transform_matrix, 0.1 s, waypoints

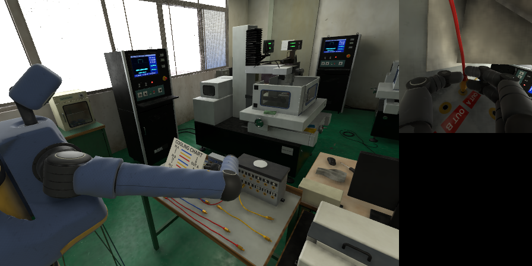R 904 -119 910, 10 80 -59, -4 60 80, 3, tips 0 -16 160, 15 7 160, -15 13 160. Base. Camera -15 -938 1787, 67 63 -40, 66 -74 -7
matrix: -0.995 -0.040 0.095 0.904 0.052 0.598 0.800 -0.119 -0.089 0.800 -0.593 0.910; gripper: 0.003; thumb: 0.000 -0.016 0.160; index: 0.015 0.007 0.160; middle: -0.015 0.013 0.160
base: 0.000 0.000 0.000

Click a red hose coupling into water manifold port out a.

matrix: -0.996 -0.033 0.083 0.908 0.047 0.599 0.799 -0.119 -0.076 0.800 -0.596 0.910; gripper: 0.000; thumb: 0.000 -0.007 0.155; index: 0.015 0.003 0.157; middle: -0.015 0.005 0.157
base: 0.000 0.000 -0.001
